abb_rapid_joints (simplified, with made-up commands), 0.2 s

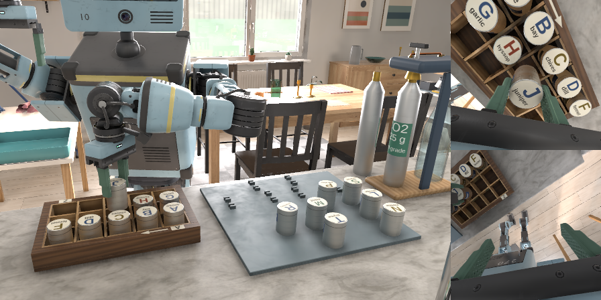R joints 155 42 -81 104 -47 115 -105, 345 -198 390, 0 0 -100, 0 -100 0, 110. L joints 114 21 -81 102 93 -99 -34, 453 48 117, 0 0 -100, 91 -42 0, 46. Torso joints 434. Base. Camera 1223 327 505, -94 -3 -35, -3 100 1
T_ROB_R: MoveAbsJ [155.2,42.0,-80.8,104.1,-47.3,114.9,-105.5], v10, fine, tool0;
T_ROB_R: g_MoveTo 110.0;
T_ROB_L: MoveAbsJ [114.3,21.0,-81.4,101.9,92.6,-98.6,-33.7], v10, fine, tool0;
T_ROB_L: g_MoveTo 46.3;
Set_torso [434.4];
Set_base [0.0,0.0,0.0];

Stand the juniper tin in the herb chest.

T_ROB_R: MoveAbsJ [155.1,42.1,-80.9,104.3,-47.4,114.8,-105.5], v10, fine, tool0;
T_ROB_L: MoveAbsJ [111.6,21.4,-84.1,102.7,89.5,-95.5,-33.7], v200, fine, tool0;
T_ROB_L: g_MoveTo 36.4;
Set_torso [435.3];
Set_base [-0.2,-0.1,0.0];
